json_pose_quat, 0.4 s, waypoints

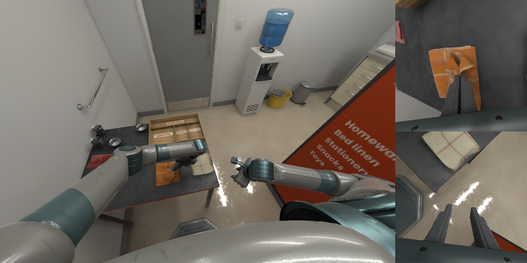R 360 -279 940, 34 0 -94, 60 -77 22, 40. L 507 57 831, 1 62 -79, 0 -79 -62, 2. Base. Head -12 50. Camera 130 -19 1633, 62 -13 -77, -21 -98 0
{"right": {"position": [0.360, -0.279, 0.940], "rotation": [0.058, 0.926, 0.334, 0.164], "gripper": 0.040}, "left": {"position": [0.507, 0.057, 0.831], "rotation": [0.326, -0.945, 0.003, -0.002], "gripper": 0.002}, "base": [0.000, 0.000, 0.000], "head": [-0.209, 0.877]}

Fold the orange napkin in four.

{"right": {"position": [0.359, -0.279, 0.940]}, "left": {"position": [0.506, 0.047, 0.826], "gripper": 0.000}}
